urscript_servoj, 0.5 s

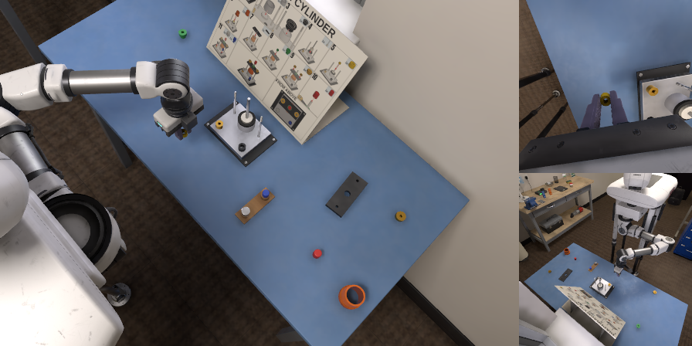R joints -91 93 84 131 84 93 48, 567 154 82, 0 0 -100, 100 4 0, 17. Torso joints 631. Base. Camera 304 -289 1021, 32 23 -92, 72 -69 8
servoj([-1.5848, 1.6189, 1.4594, 2.2855, 1.4653, 1.6208, 0.8291])
rq_move(215)
set_torso([0.631])
set_base([0.000, 0.000, 0.0000])

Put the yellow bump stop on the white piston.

servoj([-1.2919, 1.7383, 1.3417, 2.0008, 1.3239, 1.6962, 0.7364])
rq_move(223)
set_base([0.000, 0.000, 0.0002])
